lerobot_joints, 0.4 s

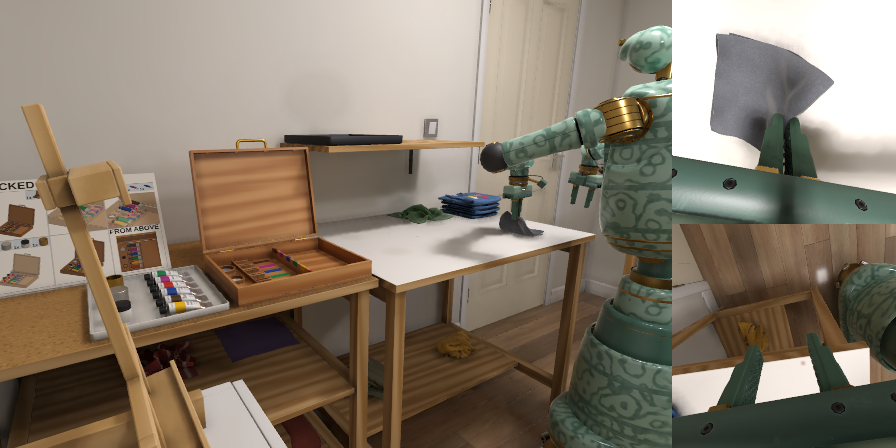R joints 86 61 -100 129 94 -90 8, 380 -247 97, 11 0 -99, -99 1 -11, 46. L joints 75 28 -87 102 102 -102 -73, 435 84 69, 0 -3 -100, 0 100 -3, 4. Torso joints 333. Base. Camera -501 1449 397, 83 -51 -23, -52 -85 0
{"right_j1.pos": 85.9, "right_j2.pos": 61.0, "right_j3.pos": -100.5, "right_j4.pos": 128.8, "right_j5.pos": 93.5, "right_j6.pos": -90.4, "right_j7.pos": 8.5, "right_grip.pos": 42, "left_j1.pos": 75.0, "left_j2.pos": 27.7, "left_j3.pos": -87.5, "left_j4.pos": 102.4, "left_j5.pos": 101.6, "left_j6.pos": -102.4, "left_j7.pos": -73.0, "left_grip.pos": 3, "t1.pos": 333.2, "forward.pos": 0.0, "left.pos": 0.0, "turn_left.pos": 0.0}

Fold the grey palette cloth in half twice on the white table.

{"right_j1.pos": 85.9, "right_j2.pos": 61.0, "right_j3.pos": -100.5, "right_j4.pos": 128.7, "right_j5.pos": 93.5, "right_j6.pos": -90.4, "right_j7.pos": 8.5, "right_grip.pos": 42, "left_j1.pos": 73.5, "left_j2.pos": 30.0, "left_j3.pos": -87.2, "left_j4.pos": 102.9, "left_j5.pos": 100.0, "left_j6.pos": -101.2, "left_j7.pos": -75.1, "left_grip.pos": 0, "t1.pos": 333.2, "forward.pos": 0.0, "left.pos": 0.0, "turn_left.pos": 0.0}
